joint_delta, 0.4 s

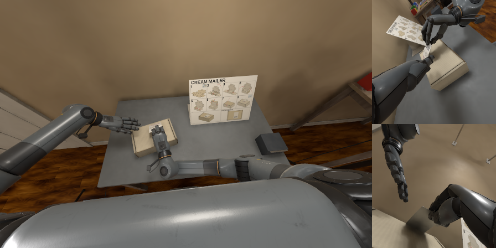R joints 23 12 -85 68 -86 -75 130, 463 124 930, 87 23 -43, 44 2 90, 0, tips 17 39 123, 24 50 125, 6 53 123, -13 47 120. L joints 10 68 -27 107 88 -60 -54, 475 319 920, -1 12 -99, -27 95 12, 27, tips 58 -103 74, 33 -140 101, 6 -153 101, -22 -144 97. Torso joints 784. Base. Head -6 58. Camera 119 -8 1524, 53 -5 -85, -10 -99 0

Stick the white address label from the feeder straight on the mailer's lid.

R489486486452485488537501t502508497i499493497m500496498r500501500 L512472476483475509503499t500499500i500501500m500500500r500500500 B500500500
